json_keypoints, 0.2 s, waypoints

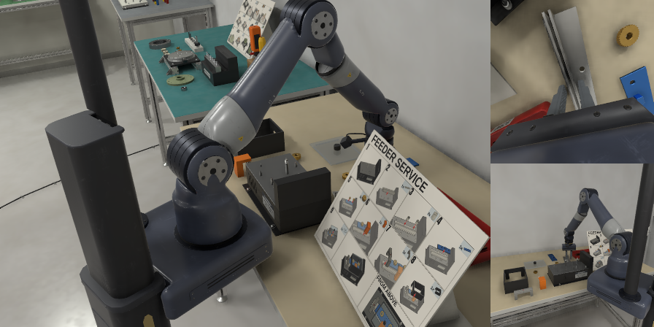R 547 -96 876, 0 0 -100, 60 80 0, 25. Base. Camera -449 -792 1629, 54 69 -48, 75 -66 -10
{"arm": {"points": [546.9, -96.0, 996.1, 533.1, -114.0, 876.1, 560.2, -77.9, 876.1]}, "base": [0.0, 0.0, 0.000]}

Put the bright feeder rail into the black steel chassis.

{"arm": {"points": [547.9, -95.9, 991.4, 541.5, -103.9, 871.4, 553.6, -87.8, 871.4]}, "base": [0.0, 0.1, 0.000]}
